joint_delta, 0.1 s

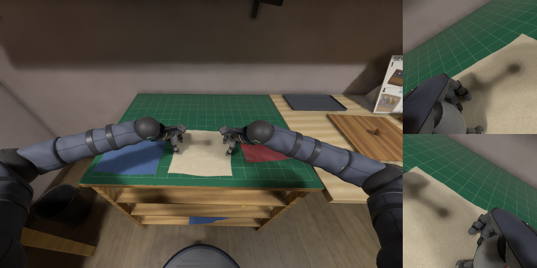R joints 62 45 -71 115 44 -70 70, 531 -108 821, -3 22 -97, 100 7 -1, 32, tips 15 14 124, 15 79 125, 6 43 74, -10 40 66, -22 39 59. L joints 71 44 -81 112 48 -65 71, 540 97 821, -5 -21 -98, -99 11 2, 32, tips 15 -14 124, 15 -79 125, 6 -43 74, -10 -40 66, -21 -39 59. Torso joints 590. Base. Head 0 45. Camera 132 0 1304, 71 0 -71, 0 -100 0

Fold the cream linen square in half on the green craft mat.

R496501498499495505500500t500500500i500500500m500500500r500500500l500500500 L505500486498495509507501t500500500m500500499r500500500l500499500 B500500500 E501500
